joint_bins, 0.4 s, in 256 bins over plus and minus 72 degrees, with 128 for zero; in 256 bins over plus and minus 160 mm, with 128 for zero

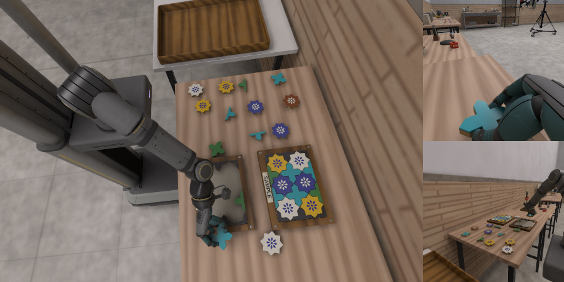R joints 53 43 14 98 78 -44 7, 412 -457 912, 52 -48 -71, -67 -74 0, 19, tips 13 16 104, 13 58 105, 5 37 56. Torso joints 562. Base. Camera 445 -450 1586, -4 41 -91, 99 -9 -8

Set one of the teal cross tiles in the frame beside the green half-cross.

116 123 133 141 136 113 140 11 128 134 127 129 124 127 128 128 127 128 128 128 128
